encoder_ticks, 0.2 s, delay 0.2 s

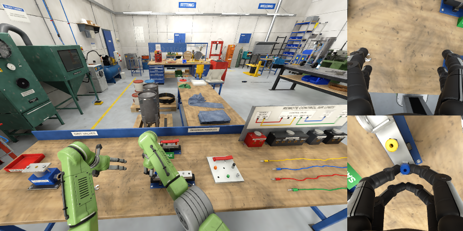R joints -33 19 58 31 52 -138 -69, 523 92 95, -1 0 -100, -90 44 1, 12, tips 18 -13 147, 18 14 146, -18 6 143, -18 -5 143. L joints 22 -16 69 78 137 144 -154, 516 314 157, 38 -9 -92, 11 -98 15, 126, tips 18 74 147, 18 -74 147, -18 -74 147, -18 74 147. Torso joints 728. Base. Camera 123 -3 736, 84 -5 -54, -6 -100 0
1672,2263,2706,2397,2643,483,1265,12,18,-13,147,18,14,146,-18,6,143,-18,-5,143,2301,1866,2831,2932,3612,3683,301,126,18,74,147,18,-74,147,-18,-74,147,-18,74,147,728,0,0,2048

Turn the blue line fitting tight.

1682,2265,2748,2330,2610,533,1551,0,19,2,140,18,-8,136,-18,-5,138,-18,6,137,2301,1869,2829,2929,3613,3682,302,126,18,74,147,18,-74,147,-18,-74,147,-18,74,147,728,0,0,2048
